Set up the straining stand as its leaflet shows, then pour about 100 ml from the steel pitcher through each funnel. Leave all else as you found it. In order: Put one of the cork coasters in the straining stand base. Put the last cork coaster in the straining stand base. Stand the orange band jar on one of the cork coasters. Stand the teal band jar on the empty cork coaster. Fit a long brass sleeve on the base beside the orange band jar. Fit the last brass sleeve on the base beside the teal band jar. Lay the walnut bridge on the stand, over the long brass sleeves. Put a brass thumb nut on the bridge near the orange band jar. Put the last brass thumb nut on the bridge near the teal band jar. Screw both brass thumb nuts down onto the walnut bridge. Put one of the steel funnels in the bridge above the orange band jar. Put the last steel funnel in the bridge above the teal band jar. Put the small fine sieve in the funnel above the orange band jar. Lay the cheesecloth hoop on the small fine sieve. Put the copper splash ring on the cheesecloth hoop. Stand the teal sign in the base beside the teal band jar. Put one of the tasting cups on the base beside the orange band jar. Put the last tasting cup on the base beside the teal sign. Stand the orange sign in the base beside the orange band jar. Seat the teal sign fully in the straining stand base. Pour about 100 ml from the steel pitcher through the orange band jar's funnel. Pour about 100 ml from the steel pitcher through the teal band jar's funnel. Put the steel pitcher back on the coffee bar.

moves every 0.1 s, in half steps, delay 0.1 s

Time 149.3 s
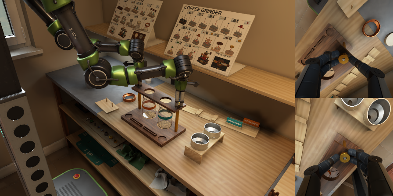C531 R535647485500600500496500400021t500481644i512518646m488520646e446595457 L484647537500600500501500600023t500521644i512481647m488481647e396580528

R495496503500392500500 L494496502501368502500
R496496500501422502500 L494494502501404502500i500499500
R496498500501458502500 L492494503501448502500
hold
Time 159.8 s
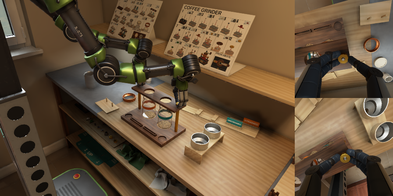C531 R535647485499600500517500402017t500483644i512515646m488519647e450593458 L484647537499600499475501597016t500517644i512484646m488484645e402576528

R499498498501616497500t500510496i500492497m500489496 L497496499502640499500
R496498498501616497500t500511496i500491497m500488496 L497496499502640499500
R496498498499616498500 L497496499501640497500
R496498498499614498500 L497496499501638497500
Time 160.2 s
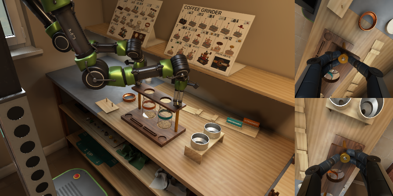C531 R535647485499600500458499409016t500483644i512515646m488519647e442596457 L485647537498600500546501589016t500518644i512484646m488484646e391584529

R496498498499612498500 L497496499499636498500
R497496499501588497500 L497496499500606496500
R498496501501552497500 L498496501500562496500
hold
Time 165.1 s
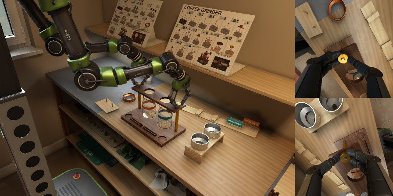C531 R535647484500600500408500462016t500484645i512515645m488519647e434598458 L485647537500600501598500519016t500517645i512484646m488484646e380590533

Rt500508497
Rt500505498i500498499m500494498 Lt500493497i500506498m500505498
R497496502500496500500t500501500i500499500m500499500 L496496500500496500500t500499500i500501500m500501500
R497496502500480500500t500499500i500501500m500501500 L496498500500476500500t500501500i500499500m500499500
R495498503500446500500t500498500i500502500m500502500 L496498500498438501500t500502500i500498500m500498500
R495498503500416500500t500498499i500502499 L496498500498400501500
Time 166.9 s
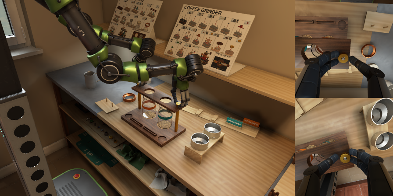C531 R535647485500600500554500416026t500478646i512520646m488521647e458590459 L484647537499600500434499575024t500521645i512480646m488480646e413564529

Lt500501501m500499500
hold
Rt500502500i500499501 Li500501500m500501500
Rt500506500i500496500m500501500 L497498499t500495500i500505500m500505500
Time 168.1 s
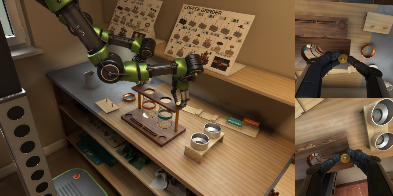C531 R534647485500600500554500416015t500485644i512514645m488520646e458590459 L484647537499600500434500575015t500516644i512484646m488484646e413564529

R497496499500540500500 L497496499500548500500
R497496499500560500500i500491497m500486495 L497496499499572498500
R497496499502570499500t500516492i500489496m500484494 L497496499501584497500
R496496498502572499500t500518491i500488495m500482493 L497496499502588499500
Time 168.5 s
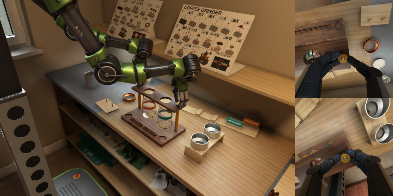C531 R535647485499600500527500404015t500485644i512514645m488520646e453592458 L484647537499600499464501593015t500516644i512484646m488484646e406572528

R496496498502572499500t500519491i500486495m500481493 L497496499502588499500
R496496498500572500500 L497496499502588499500
R496496498500574500500 L497496499502588499500
R494496499499574498500 L497496499502588499500
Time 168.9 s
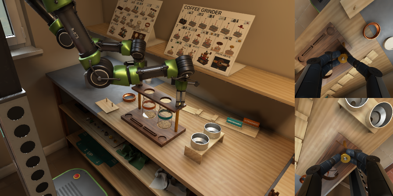C531 R535647485499600500484500401015t500485644i512514646m488520646e446595457 L485647537499600500516500599015t500516644i512484646m488484646e396581528

R494496499499574498500 L497496499499586498500
R494496499499572498500 L497496499499586498500
R494496499502572499500 L497496499499586498500
R494496499502572499500 L496496498502586499500
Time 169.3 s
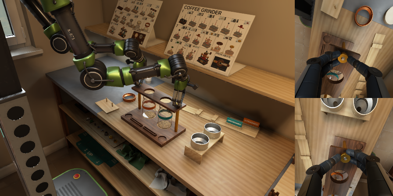C531 R535647485500600500443499418015t500485644i512514646m488520646e440597457 L485647537499600500563501577015t500516644i512484646m488484646e387587530

R494496499502572499500 L496496498501586497500
R494496499500572500500 L496496500499588498500
R494496499499572498500 L496496500499586498500
R496496500499556498500 L496496500501566497500
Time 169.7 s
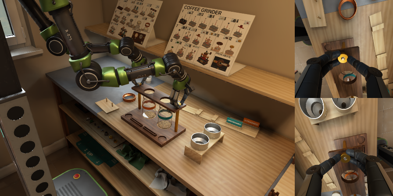C531 R535647484499600500417500444015t500485644i512514646m488520646e436597458 L485647537499600500591500541015t500516644i512484646m488484646e382589532

R494496502499532498500 L496496500501538497500
hold
hold
L497496502500500500500
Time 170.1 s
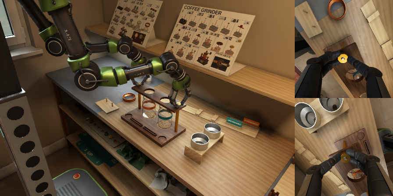C531 R535647484500600500408500462015t500485644i512514646m488520646e434598458 L485647537500600500598500519015t500516644i512484646m488484646e380591534

Rt500517492i500488495m500482493 Lt500482492m500515494
Rt500508497i500495498m500492497 Lt500491497i500508498m500507498
Rt500499500i500501500m500501500 Lt500501500i500499500m500499500
Rt500499500i500502500m500502500 Lt500502500i500498500m500499500
Rt500498500i500503500m500503500 Lt500502500i500498500m500498500
R497498502500500500500
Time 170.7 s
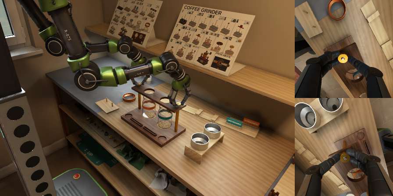C531 R535647484500600500408500462019t500482645i512516646m488521646e434598458 L485647537500600501598500519020t500519645i512481647m488482647e380590534

Rm500501500
Rm500498500 Lm500500499
L497498499500498500500
R498498501500474500500 L496500498500468500500
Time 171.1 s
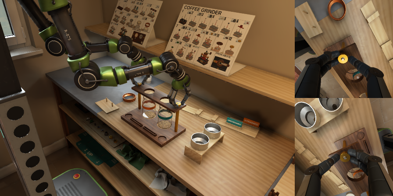C531 R535647484500600500408500462021t500481645i512518646m488522646e434598458 L485647537500600501598500519021t500519645i512481647m488481646e380590534

R497498502500438500500 L494500499500426500500
R497498502500406500500 L496500500500388500500
R497496502502390499500 L497498502500370500500
R498496504502386499500t500500499i500499499 L498496501500362500500t500499499
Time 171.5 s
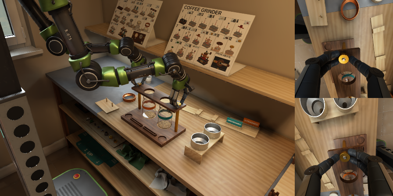C531 R535647485499600499434499425021t500481645i512518646m488521646e438597457 L484647537499600500574501568022t500520645i512481647m488481646e385588531

R498496504502384499500i500498499 L498496501502360499500
R495498503500384500500t500501499i500499500 L497496499503360501500
R495496503500384500500 L496496500503360501500
R495496503500384500500 L496496500501360502500
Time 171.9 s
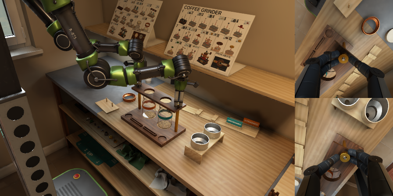C531 R535647485500600499489499401021t500481644i512518646m488521646e445595457 L484647537500600500509500600022t500520644i512481647m488481646e395581528

R497496502501384502500t500500501i500498500 L494496502500362500500
R497496502501408502500 L494494502501390502500
R497496502501446502500 L493494500501436502500
L494496502501474502500
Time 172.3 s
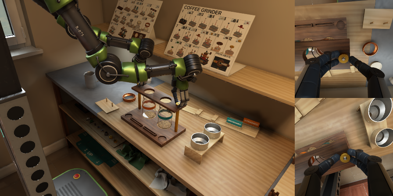C531 R535647485500600500550500413021t500481645i512517646m488521646e456590459 L484647537499600500439500579022t500520644i512481647m488481646e411567529

Ri500501500 Lt500498500
Rm500499500
Lt500499500
Lt500501500
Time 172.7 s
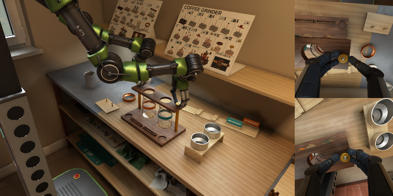C531 R534647485500600500554500416021t500481645i512518646m488521647e458590459 L484647537499600500434499575021t500519644i512481647m488481646e414563529

hold
Ri500499500
Rm500498500
L493498500i500499500m500499501
Lt500501501
Rm500498499 Li500499500
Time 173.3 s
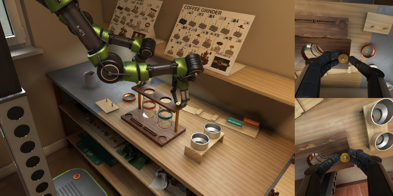C531 R534647485500600500553500415021t500481645i512517646m488521647e458590459 L484647537499600500434499575023t500520644i512480647m488480646e414563529

L496496500t500502501i500499500m500499500
hold
Rt500503501i500497501m500499500 Lt500495500i500505500m500505500
Rt500503499i500497499m500496499 Lt500495500m500505500
Rt500508497i500493498m500492498 Lt500495500i500505500m500505500
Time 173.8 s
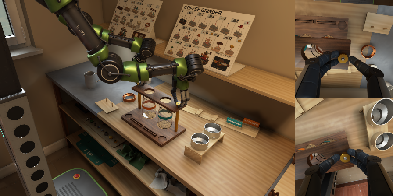C531 R534647485500600500553500415020t500482645i512517647m488521647e458589459 L484647537499600500434499575021t500519645i512482647m488481647e414563529

Rt500512495i500490496m500489497 Lt500496498i500504498m500503498
Rt500513494i500489496m500487496 Lt500487494i500510496m500510496
Lt500479490i500516493m500516493
Rt500514494i500489496m500486495 Lt500479490i500517493m500517493
Ri500489496m500485495 Li500517493m500517493
R497496499502504499500 L494496499499506498500
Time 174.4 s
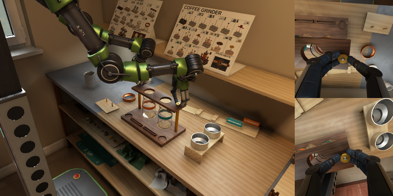C531 R534647485500600500553500415016t500484644i512514646m488519646e458590459 L484647537499600500434499575016t500516644i512484646m488483646e414563529

R497496499502526499500 L496496500499532498500
R497496499500548500500 L496496500502560499500i500517493
R496496498500566500500t500513495i500492497m500486495 L497496499502578499500
R496496498500572500500t500515494i500490496m500484494 L497496499502586499500
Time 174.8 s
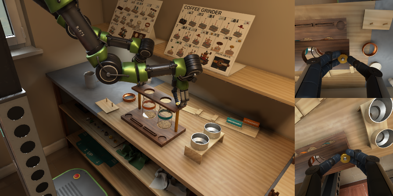C531 R535647485500600500538500407015t500484644i512513646m488519646e454591458 L484647537499600500452500588015t500516644i512484646m488484646e407571528

R494496499500574500500t500517492i500488495m500482493 L497496499500586500500
R494498499500572500500t500519491i500487494m500480492 L497496499500588500500
R494496499502572499500 L497496499502588499500
R494496499502572499500 L497496499501588497500
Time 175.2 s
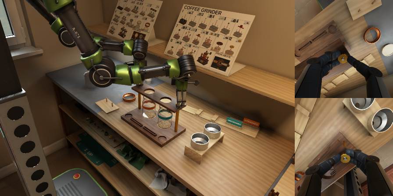C531 R535647485499600500501500400014t500485644i512513645m488519646e449594458 L484647537499600500495500600015t500516644i512484646m488484646e400578528

R494496499502574499500 L497496499501586497500
R494496499500570500500 L496496500499582498500
R494496502500556500500 L496496498500566500500
R496498500500488500500 L496498500500486500500
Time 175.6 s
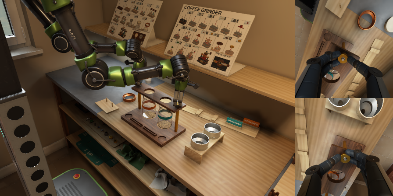C531 R535647484499600500455500411014t500485644i512512645m488519646e441596457 L484647538499600500550500587015t500516644i512484646m488484646e389586530

hold
hold
Ri500490496m500479492
hold
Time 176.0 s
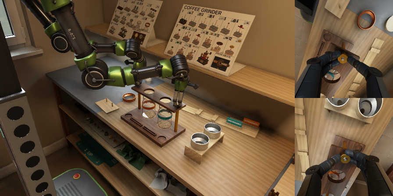C531 R535647485499600500464500407013t500485643i512511644m488519646e443596457 L484647538499600500540500592015t500516644i512484646m488484646e391584529

Rt500513495i500493498m500485495 Lt500486494i500512496m500512496
R496496500501500497500t500504499i500498499m500496499 L499498498t500496499i500504499m500504499
R494494502t500499500i500501500m500501500 L501498497501498497500t500501500i500499500m500499500
Rt500498500i500502500m500502500 Lt500502500i500498500m500498500
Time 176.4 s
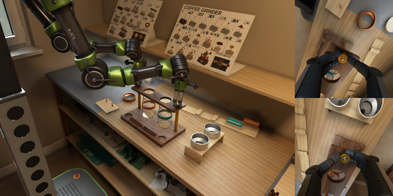C531 R535647485500600500464500407016t500484644i512512645m488520647e443596457 L484647537499600500540500592018t500518645i512483646m488483646e391584529

Rt500497500i500503500m500503500 Lm500498500
Rt500496500i500505500m500504500
R494498502500492500500t500493501i500510501m500505500 L496498500500490500500
R496498500500462500500i500511501m500502500 L496498500500454500500
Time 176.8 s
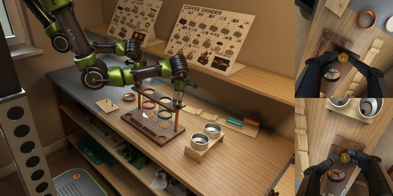C531 R535647485500600500465500406026t500479644i512518646m488525647e442596457 L485647537500600500538499592021t500519645i512481647m488481646e392584529

R496498500500430500500t500496501i500508501 L496498500500416500500
R498496501500406500500i500503501 L497498499500388500500
R497498499500398500500t500498500 L497498499500378500500
R497498499500396500500t500499500 L494498499500376500500
